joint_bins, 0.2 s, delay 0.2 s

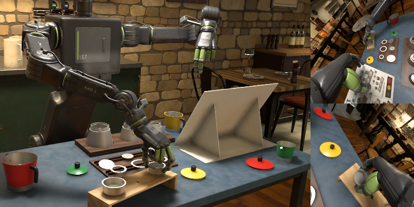R joints 78 21 -96 59 75 -37 16, 662 -87 79, 3 2 -100, 88 48 3, 45, tips 15 14 124, 23 75 125, 6 74 125, -10 40 66, -21 39 59. L joints 94 66 -73 103 104 -74 -10, 471 254 332, -1 0 -100, -64 77 1, 63, tips 15 -7 125, 24 -86 125, 7 -86 125, -10 -40 66, -22 -39 60. Torso joints 474. Base. Camera 1501 -795 567, -75 61 -26, 62 78 6

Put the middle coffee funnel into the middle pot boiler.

138 134 120 146 123 125 146 81 128 128 128 128 128 128 128 127 128 128 128 128 128 128 128 128 128 128 128 128 128 128 168 128 128 128 128 128 128 128 128 128 128 128 128 128 128 128 128 128 128 128
